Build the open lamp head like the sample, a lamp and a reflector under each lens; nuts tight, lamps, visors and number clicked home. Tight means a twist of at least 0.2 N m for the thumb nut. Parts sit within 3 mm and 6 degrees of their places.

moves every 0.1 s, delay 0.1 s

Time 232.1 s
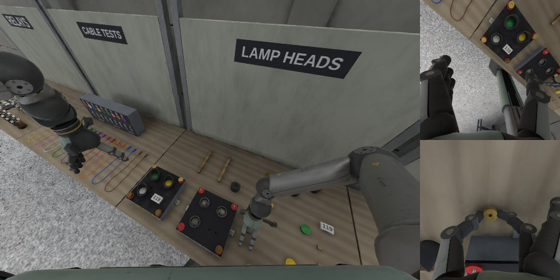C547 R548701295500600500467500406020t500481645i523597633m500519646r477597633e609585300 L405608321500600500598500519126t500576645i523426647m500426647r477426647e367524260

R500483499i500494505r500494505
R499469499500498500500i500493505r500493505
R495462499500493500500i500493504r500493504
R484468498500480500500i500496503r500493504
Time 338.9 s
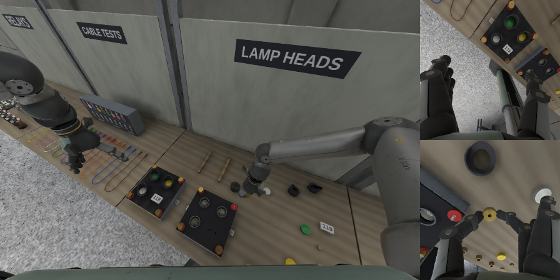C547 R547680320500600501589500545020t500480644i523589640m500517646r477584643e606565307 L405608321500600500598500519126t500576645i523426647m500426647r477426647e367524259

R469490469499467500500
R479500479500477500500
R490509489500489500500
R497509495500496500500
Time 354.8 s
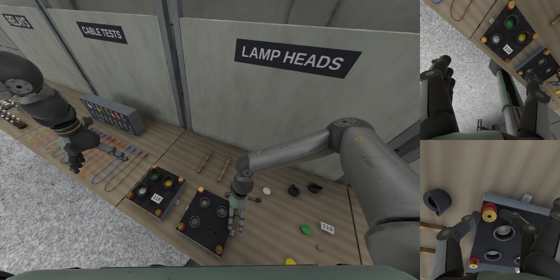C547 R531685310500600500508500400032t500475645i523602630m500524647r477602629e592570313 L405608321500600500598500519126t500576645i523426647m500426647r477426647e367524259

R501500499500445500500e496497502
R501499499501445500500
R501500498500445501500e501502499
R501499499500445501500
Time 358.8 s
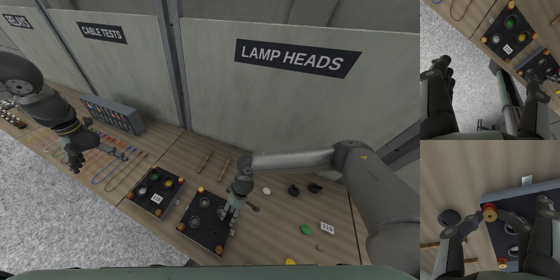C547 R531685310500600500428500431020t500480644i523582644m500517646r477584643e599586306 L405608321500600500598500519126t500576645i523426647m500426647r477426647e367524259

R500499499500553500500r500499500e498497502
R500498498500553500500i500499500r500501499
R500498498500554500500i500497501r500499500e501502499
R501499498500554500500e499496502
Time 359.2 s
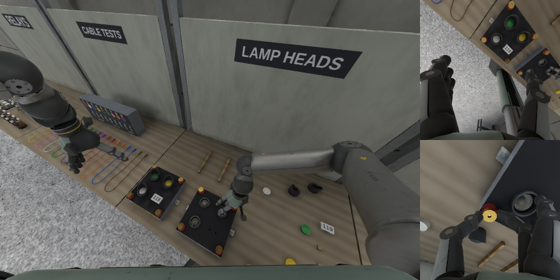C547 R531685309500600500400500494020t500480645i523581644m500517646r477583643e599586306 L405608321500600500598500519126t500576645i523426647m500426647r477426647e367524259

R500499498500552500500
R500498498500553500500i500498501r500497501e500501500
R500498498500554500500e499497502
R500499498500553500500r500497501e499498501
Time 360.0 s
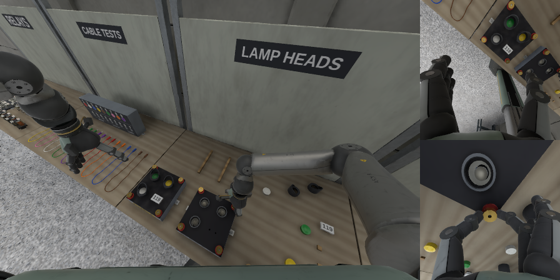C547 R532686309500600500490500600020t500480644i523577645m500518647r477578645e599588305 L405608321500600500598500519126t500576645i523426647m500426647r477426647e367524259

hold
hold
R499499498500497501500t500510497m500485495
R499499498500495501500t500503499m500495498
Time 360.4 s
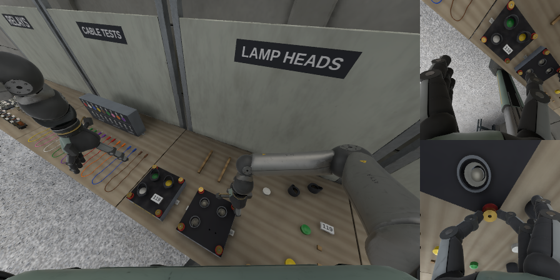C547 R532686309500600500495500600020t500480644i523577645m500518647r477578645e600588304 L405608321500600500598500519126t500576645i523426647m500426647r477426647e367524259

R500498498500491500500t500499500m500501500
R500498499500483500500e497494504
R500499499500467500500t500499500
R500499499500453500500t500499500m500500499
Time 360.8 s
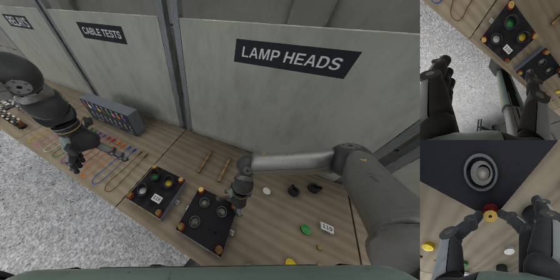C547 R531685310499600500475500597024t500479645i523577645m500520647r477578645e599587305 L405608321500600500598500519126t500576645i523426647m500426647r477426647e367524259

R501500499500446500500t500497500m500502500e496490506
R501500499500446500500t500495500m500504500
R502499499500445500500m500503500
R502499499500445500500t500498500i500505498m500503500r500505498e497489505
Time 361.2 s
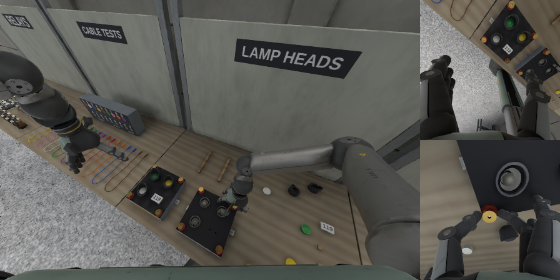C547 R531685310500600500408500540030t500475645i523577645m500523647r477578645e598582308 L405608321500600500598500519126t500576645i523426647m500426647r477426647e367524259

R501499499500446500500i500514493r500513493
R500499499500445501500i500516491r500514492
R501500499500445501500i500513491r500513492e495489505
R502500499500445500500i500510493r500512492
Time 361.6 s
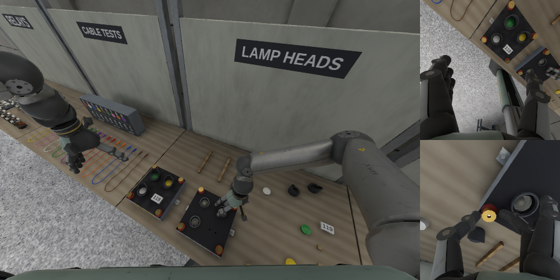C547 R531685310499600500408500460032t500474645i523592638m500524647r477591638e596578310 L405608321500600500598500519126t500576645i523426647m500426647r477426647e367524259

R501499499500446500500i500510492r500510493
R501499499500445500500r500507494e494489505
R501499499500445500500
R501500499500445500500i500504497r500502498e491487506
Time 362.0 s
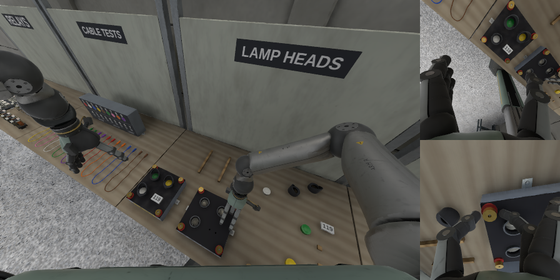C547 R531685309500600500457500410032t500474645i523599632m500524647r477600631e594574312 L405608321500600500598500519126t500576645i523426647m500426647r477426647e367524259

R501500499500445501500
R501499499500446501500i500503497
R501499499500445500500r500504496e497496502
R501499499500445500500
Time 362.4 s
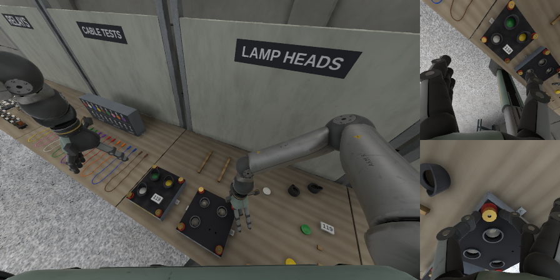C547 R531685309500600500537500407032t500474645i523602629m500524647r477600632e591569314 L405608321500600500598500519126t500576645i523426647m500426647r477426647e367524259

R501500499500446501500e501499500
R501499499500444501500e502501499
R501500499500446500500
R501499499501445500500e500501500
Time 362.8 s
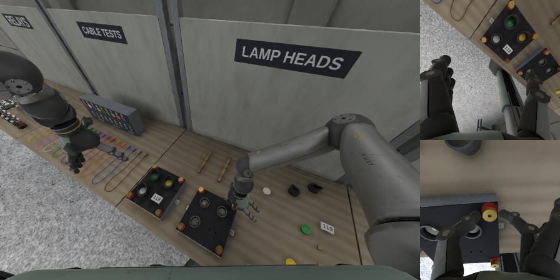C547 R531685309500600500593500465032t500474645i523603629m500524647r477600632e591569314 L405608321500600500598500519126t500576645i523426647m500426647r477426647e367524259

R501499499500445501500
R501500498500445501500e503501499
R501499499500445500500e500501500
R501499499500446500500
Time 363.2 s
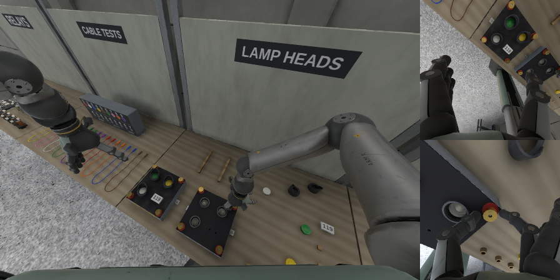C547 R531685309500600500585500553032t500474645i523603629m500524647r477600632e591569314 L405608321500600500598500519126t500576645i523426647m500426647r477426647e367524259

R501500499500445501500
R501500499500449501500
R501499499500468500500
R501499499500488500500
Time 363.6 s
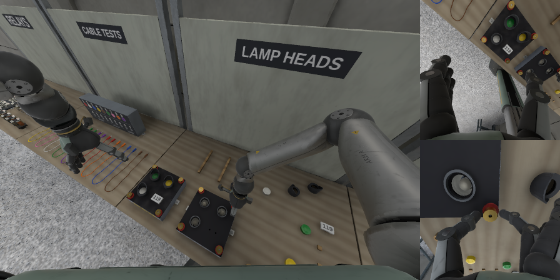C547 R531685309500600500532500595032t500474645i523603629m500524647r477600632e588565315 L405608321500600500598500519126t500576645i523426647m500426647r477426647e367524259

hold
hold
R501499499500502500500t500502500m500498500r500503497
R501499499500504500500t500505500m500494500
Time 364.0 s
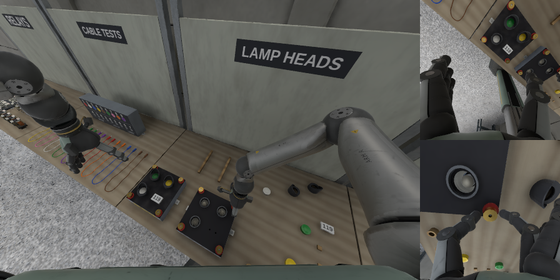C547 R531685310500600500531500595032t500474645i523603629m500524647r477600632e588565315 L405608321500600500598500519126t500576645i523426647m500426647r477426647e367524259

R501500499500506500500e498498501
R501500499501510500500t500505500m500494500
R500499499501517500500t500505500m500497500
R501499498500526500500t500501500
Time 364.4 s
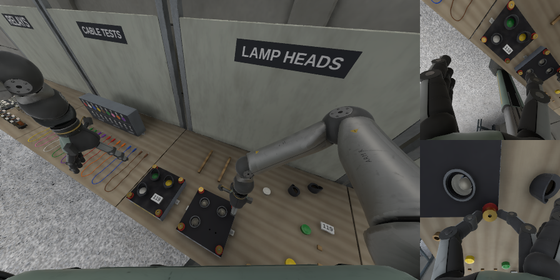C547 R531685310500600500542500591023t500479645i523603629m500519647r477599632e588564315 L405608321500600500598500519126t500576645i523426647m500426647r477426647e367524259

R501500499500538500500t500504499i500498502m500491497r500502498
R501500499500547500500t500508497i500494505m500483493r500499501
R501500499500551500500t500512495m500478491r500496503
R500499499500554500500i500494505r500494504
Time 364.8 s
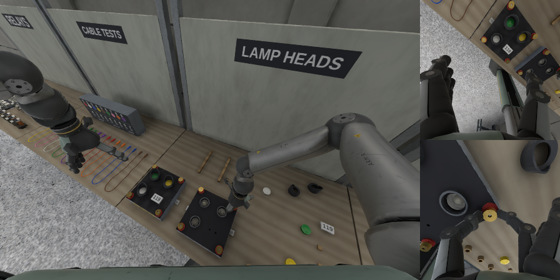C547 R531685310500600500586500551021t500480645i523600632m500518647r477598634e591568314 L405607321500600500598500519126t500576645i523426647m500426647r477426647e367524259

R500499499500554500500t500513496i500494505r500494505
R500499499500554500500i500494505r500493504
R500499499500553500500i500493505r500493504e503510496
R500499499500553500500i500494504r500493504
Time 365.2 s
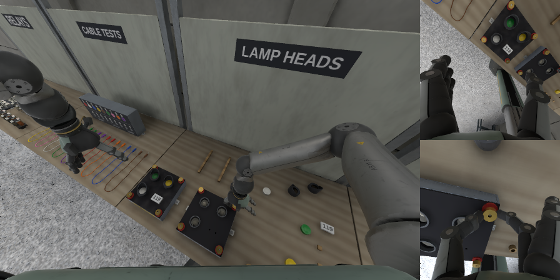C547 R531685310499600500596500473020t500480645i523593637m500518647r477590639e594574312 L405607321500600500598500519126t500576645i523426647m500426647r477426647e367524259

R500499499500553500500t500512495r500493504
R500499499500554500500i500496502r500493504
R501499499500553500500
R501499499500553500500i500496502r500496502e503508496
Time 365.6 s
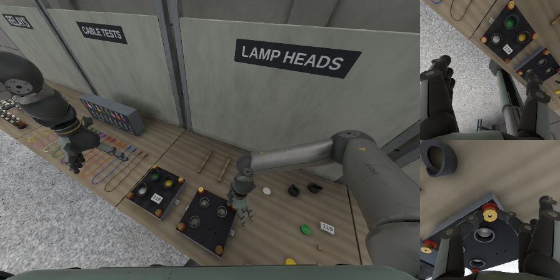C547 R531685310499600500548500412020t500481645i523587641m500518647r477582643e597579309 L405608321500600500598500519126t500576645i523426647m500426647r477426647e367524259

R500499499500552499500i500495502
R500499499500553499500
R500499499500554500500i500495502r500498500
R501499498500554500500i500496502
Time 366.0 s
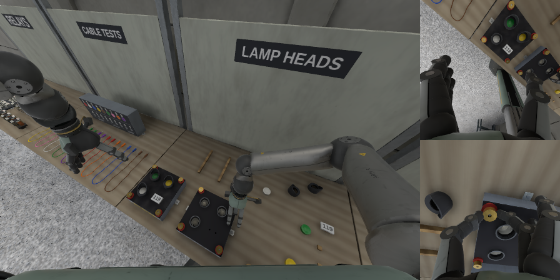C547 R531685310500600500461500408020t500480645i523581644m500518647r477578645e599584307 L405608321500600500598500519126t500576645i523426647m500426647r477426647e367524259

R501499498500553500500e501506497
R500499499500553500500e499499501
R500499499500553500500e499497502
R500498498500554500500
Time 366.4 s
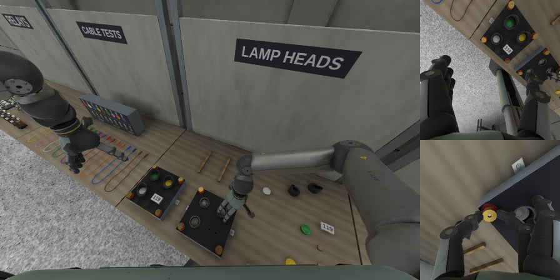C547 R531685310500600500411500455020t500480645i523578645m500517647r477577645e599586306 L405608321500600500598500519126t500576645i523426647m500426647r477426647e367524259

R501498498500553500500e499500500
R501499498500554500500e498496502
R500499498500553500500
R500499498500553500500e499501500
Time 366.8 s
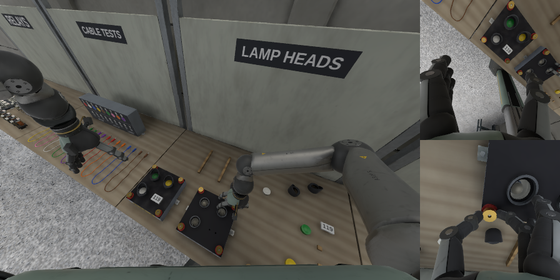C547 R531685309500600500409500542020t500480645i523578645m500517647r477577645e599586306 L405608321500600500598500519126t500576645i523426647m500426647r477426647e367524259

R500498498500553500500e499497502
R500498498500553500500
R500499498500553500500
R500499498500549500500e502506497
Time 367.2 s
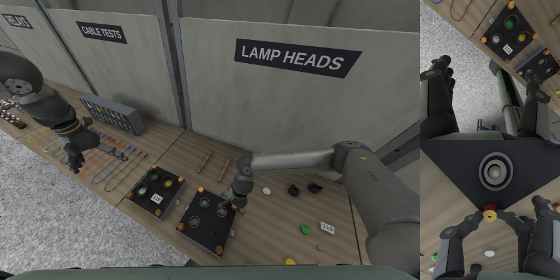C547 R531685309500600500458500591020t500480645i523578645m500517647r477577645e599586306 L405607321500600500598500519126t500576645i523426647m500426647r477426647e367524259

R500498498500531500500
hold
hold
hold
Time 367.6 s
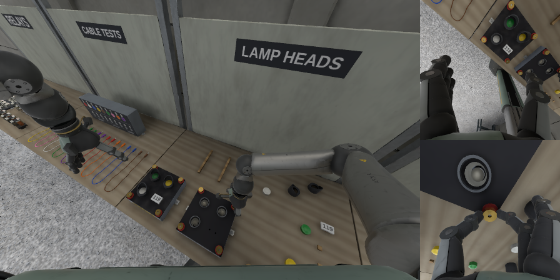C547 R532685309500600500494500600020t500480645i523578645m500517647r477577645e599588305 L405607321500600500598500519126t500576645i523426647m500426647r477426647e367524259

R500498498500498501500t500507498m500490497
R500498498500496501500t500499500m500499500
R500499498500491500500m500501500
R500499499500483500500t500499500
R500499499500469500500t500499500m500500499
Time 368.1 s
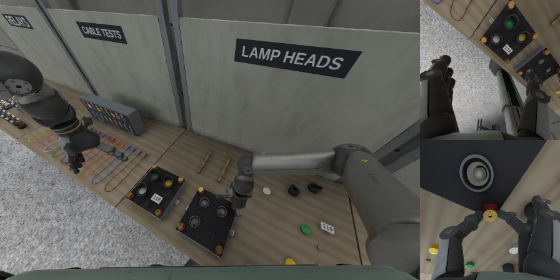C547 R531685309500600500488500599023t500479645i523578645m500520648r477577645e600588305 L405607321500600500598500519126t500576645i523426647m500426647r477426647e367524259

R501499499500456500500t500498500i500502499m500500499r500502499
R501499499500449500500t500495500i500503499m500504499r500503499e496489506
R501500499500449500500t500495500
R501500499500448500500t500497500i500506497m500504500r500506497
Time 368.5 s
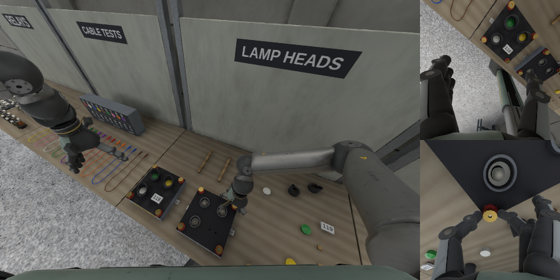C547 R531685310500600500427500569028t500476645i523580644m500522646r477579644e598584307 L405608321500600500598500519126t500576645i523426647m500426647r477426647e367524259

R501500499500448500500t500499500i500513492r500512493e497490505
R501499499500448500500i500514492m500501500r500514492
R501499499500449500500i500513491r500512492
R501499499500448500500i500511492r500510493e497490505
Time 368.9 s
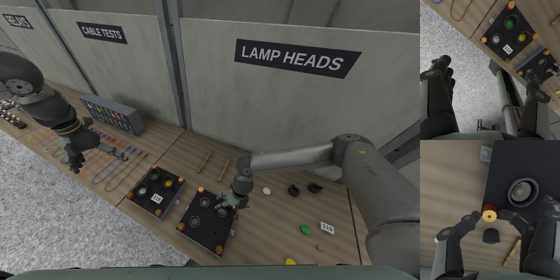C547 R531685309500600500400500498033t500474645i523593637m500524646r477592637e597580309 L405608321500600500598500519126t500576645i523426647m500426647r477426647e367524259

R501499499500448501500r500508494
R502499499500448500500i500505496e495489505
R502500499500449500500i500502498r500504497
R501500499500449500500e492488506
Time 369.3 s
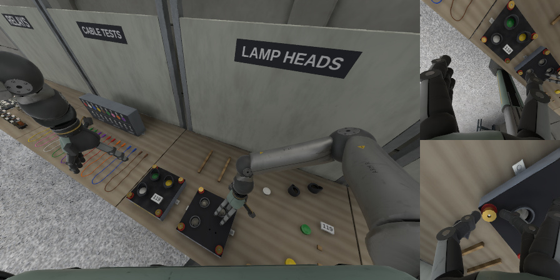C547 R531685309500600500424500435033t500474645i523601630m500524646r477600631e595576311 L405608321500600500598500519126t500576645i523426647m500426647r477426647e367524259

R500499499500448501500i500501499
R501499499500449501500i500503497
R502500499500449500500e492488505
R501499499500448500500i500503497
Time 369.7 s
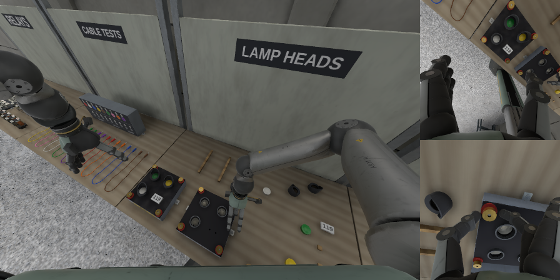C547 R531685309499600500490500400033t500474645i523601631m500524646r477603629e593572313 L405607321500600500598500519126t500576645i523426647m500426647r477426647e367524259

R500499499500449500500e496494503
R501500499500449501500e501499500
R501500499500449501500
R501499499501448500500e500501500
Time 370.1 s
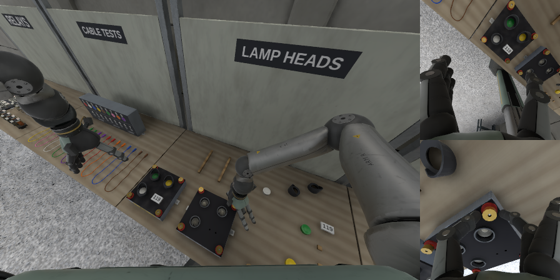C547 R532685309499600500570500429033t500474645i523601631m500524646r477603629e591568314 L405608321500600500598500519126t500576645i523426647m500426647r477426647e367524259

R501499499501448500500
R501500499500448500500e501501500
R501499499500449500500e502503499
R501499498500448500500
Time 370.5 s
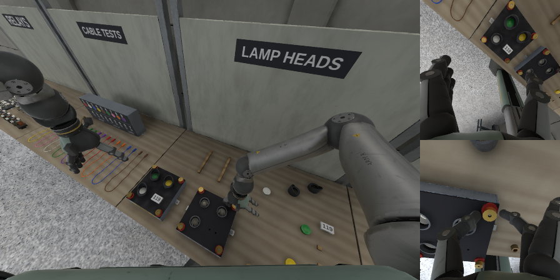C547 R531685310500600500599500489033t500474645i523601631m500524646r477603629e590568314 L405608321500600500598500519126t500576645i523426647m500426647r477426647e367524259

R501499499500448501500e500498500
R501500499500448501500
R501500499500453500500
R501499499500471500500
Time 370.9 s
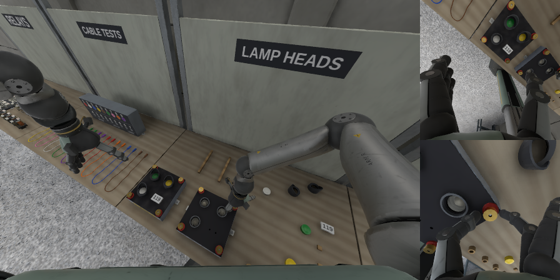C547 R531685309499600500573500568033t500474645i523601631m500524646r477603629e589567315 L405608321500600500598500519126t500576645i523426647m500426647r477426647e367524259

R501499499500489500500
hold
hold
R501499499500502500500t500502500i500502498m500499500
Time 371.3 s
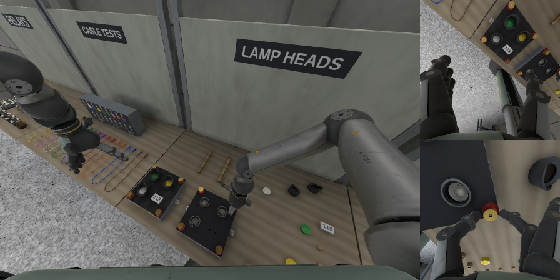C547 R531685309500600500559500580033t500474645i523601631m500524646r477603629e589566315 L405608321500600500598500519126t500576645i523426647m500426647r477426647e367524259

R501499499500503500500t500505500m500495500
R501500499500506500500
R501500499500510500500t500505500m500495500
R501500499500517500500t500505500m500495500
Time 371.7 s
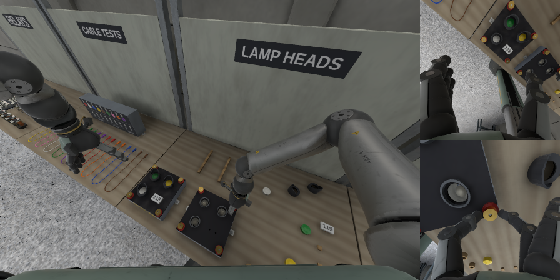C547 R531685309500600500563500577026t500477645i523600632m500521646r477603629e589566315 L405608321500600500598500519126t500576645i523426647m500426647r477426647e367524259

R501499499500525500500t500505500m500501500
R501499499500538500500t500502499m500497499
R500499500501548500500t500506498i500501499m500489496r500498502
R501500500501552500500t500510496i500497502m500481493r500495504
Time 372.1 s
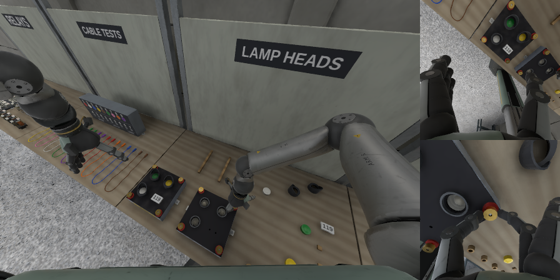C547 R531685309500600500592500539023t500480645i523600632m500520647r477603629e592571313 L405608321500600500598500519126t500576645i523426647m500426647r477426647e367524259

R501500500500553500500t500512495i500494505m500480492r500492506
R500499500500554500500t500513495i500494505r500493505
R501499500500554500500i500496503r500494505
R501499500500554500500i500496502r500493504
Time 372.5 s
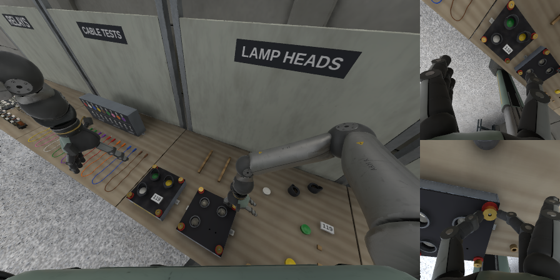C547 R531685309499600500596500471020t500481645i523593637m500518646r477595635e595575312 L405608321500600500598500519126t500576645i523426647m500426647r477426647e367524260

R501499500500554499500i500497502r500493504
R502499500500554499500i500497502r500493504e502508497
R502499499500553500500i500495503r500493504
R502499499500553500500i500496502r500493504
